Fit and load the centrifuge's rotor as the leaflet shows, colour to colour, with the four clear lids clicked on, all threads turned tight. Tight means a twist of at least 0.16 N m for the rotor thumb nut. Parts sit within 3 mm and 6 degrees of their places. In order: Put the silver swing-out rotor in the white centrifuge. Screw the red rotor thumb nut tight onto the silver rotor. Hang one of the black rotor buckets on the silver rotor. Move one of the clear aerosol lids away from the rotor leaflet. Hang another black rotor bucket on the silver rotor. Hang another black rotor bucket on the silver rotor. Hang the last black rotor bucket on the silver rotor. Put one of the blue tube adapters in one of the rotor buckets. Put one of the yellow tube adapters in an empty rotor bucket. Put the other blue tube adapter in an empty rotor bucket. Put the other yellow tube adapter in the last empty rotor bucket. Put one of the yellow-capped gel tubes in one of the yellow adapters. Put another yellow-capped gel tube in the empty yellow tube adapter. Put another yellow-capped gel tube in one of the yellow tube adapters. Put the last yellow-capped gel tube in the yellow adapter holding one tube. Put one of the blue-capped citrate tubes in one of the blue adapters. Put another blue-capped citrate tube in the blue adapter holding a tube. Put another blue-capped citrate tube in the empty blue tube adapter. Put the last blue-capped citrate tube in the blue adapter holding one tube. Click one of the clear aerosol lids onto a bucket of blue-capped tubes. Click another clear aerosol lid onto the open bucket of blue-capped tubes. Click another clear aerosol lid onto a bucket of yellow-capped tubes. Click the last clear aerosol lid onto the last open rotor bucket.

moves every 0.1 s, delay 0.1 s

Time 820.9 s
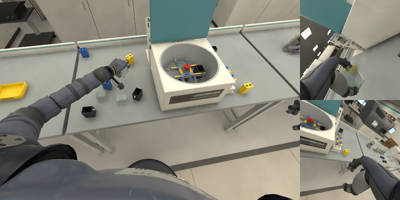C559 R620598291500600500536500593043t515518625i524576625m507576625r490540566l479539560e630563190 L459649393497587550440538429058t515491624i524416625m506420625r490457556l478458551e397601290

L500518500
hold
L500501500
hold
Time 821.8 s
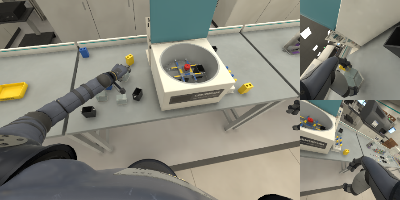C559 R620598291500600500536500593043t515518625i524576625m507576625r490540566l479539560e630563190 L459657393496586550440538430058t515491624i524416625m506420625r490457556l478458551e400606289

L500505499
L500505500
L500505500
hold
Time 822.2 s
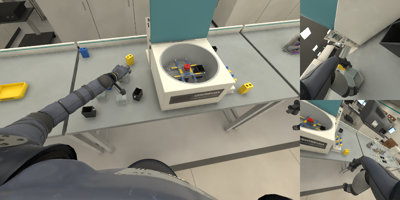C559 R620598291500600500536500593043t515518625i524576625m507576625r490540566l479539560e630563190 L459659393496586550440538430059t514491624i524416625m506420625r490457556l478458551e401607289

hold
L499503500
hold
L499502500t501490500i500506500m500503500
L500500500t500499500i500501500m500501500
L500499500500500501500t500501500i500499500m500499500
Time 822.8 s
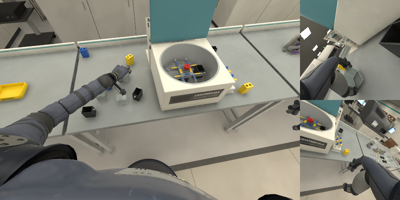C559 R620598291500600500536500593043t515518625i524576625m507576625r490540566l479539560e630563191 L459659393496586550440538429060t514492624i524416625m506419625r490457556l478458551e402607289

Lt500502500i500497500m500497500
L500496499t500503500i500496500m500496500
L500490496t500506500i500493500m500491500r500501502l500501501
L500485494t501507500i499493500m500490500r500502504l500501503
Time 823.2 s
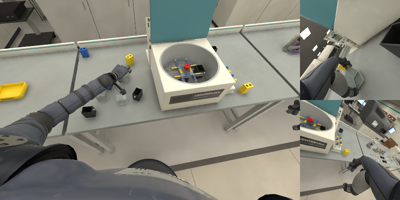C559 R620598291500600500536500593043t515518625i524576625m507576625r490540566l479539560e630563190 L459658392495586550440537430066t514495624i524412625m506415625r490457556l478459551e401607288

L501483493m500492500r500503505
L501484494t501502500r500501506l501501506
L500488495
L500492497r500500504
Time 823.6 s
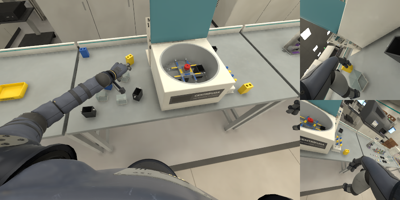C559 R620598291500600500536500593043t515518625i524576625m507576625r490540566l479539560e630563190 L460651389495586550440537430080t515501624i523406625m506406625r490460562l478460556e398605287

L501493497l500500502
L500493498r500500502
L500496498r500500501
L500497499
